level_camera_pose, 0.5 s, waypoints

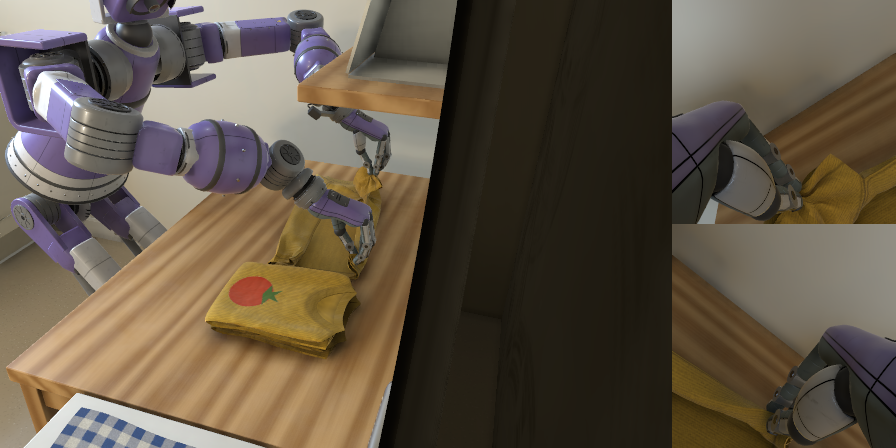R 59 549 875, 22 97 -4, 96 -22 -17, 0, tips 16 39 125, 22 52 126, 4 48 126, -12 47 121. L 105 503 1163, 17 99 -4, -96 17 21, 0, tips 16 -39 125, 22 -50 126, 7 -49 126, -12 -46 122. Base. Camera 592, 2 49 87, 100 -3 0
R515637469522597496596478483000t500500500i500500500m500500500r500500500 L526626541517599496404517521000t500500500i500500500m500500500r500500500 B500500500

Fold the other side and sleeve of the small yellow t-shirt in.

R518637468516599497597483483000t505540478i496474487m501488493 L537626537510599495409511541000t504460478i497524488m498512493
